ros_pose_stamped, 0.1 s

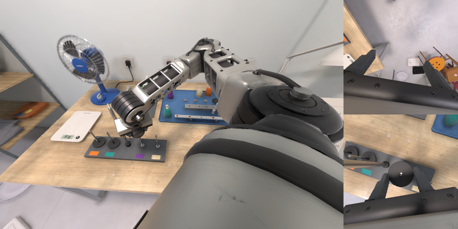R 378 -194 140, 34 -16 -93, -41 -91 0, 55. L 400 366 396, 0 0 -100, 0 100 0, 110. Base. Head -51 45. Camera 91 -63 521, 44 -55 -71, -78 -63 0
right_pose: {position: {x: 0.3784, y: -0.1945, z: 0.1401}, orientation: {x: 0.959, y: -0.208, z: 0.187, w: 0.041}}
right_gripper: {position: 0.0554}
left_pose: {position: {x: 0.4000, y: 0.3665, z: 0.3960}, orientation: {x: 0.000, y: -1.000, z: 0.000, w: 0.000}}
left_gripper: {position: 0.1100}
base: {forward: 0.0000, left: 0.0000, turn_left: 0.000}
head: {pan: -0.889, tilt: 0.787}

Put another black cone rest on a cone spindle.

right_pose: {position: {x: 0.3788, y: -0.1949, z: 0.1325}, orientation: {x: 0.959, y: -0.207, z: 0.186, w: 0.041}}
right_gripper: {position: 0.0454}
left_pose: {position: {x: 0.4000, y: 0.3664, z: 0.3960}, orientation: {x: 0.000, y: -1.000, z: 0.000, w: 0.000}}
